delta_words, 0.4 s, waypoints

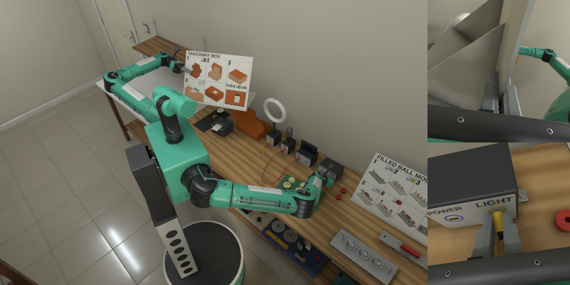R 499 1380 1046, 57 64 51, 67 0 -74, 12. L -253 899 1559, 82 24 -52, -35 -50 -79, 3. Base. Camera 2247, -9 69 72, 99 12 0

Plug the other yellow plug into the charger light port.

R right 6 away 4 ccw 1 tipright 1 close 11 L right 1 away 1 tipaway 0 close 3 B500500500
